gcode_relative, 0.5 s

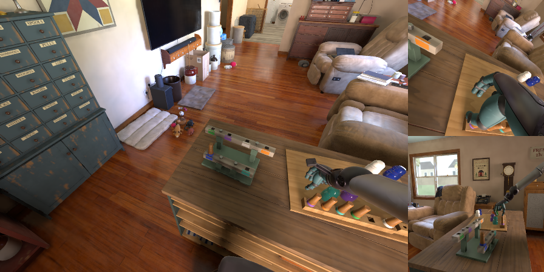R 508 -63 147, 0 15 -99, 99 -14 -3, 39, tips 15 20 124, 23 74 125, 7 74 125, -10 40 66, -21 39 60. Base. Camera 17 187 735, 66 30 -69, 41 -91 0

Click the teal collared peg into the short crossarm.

G91 G1 X-4.8 Y-90.9 Z-2.8 A-5.1 B-1.0 C19.7 S40.1
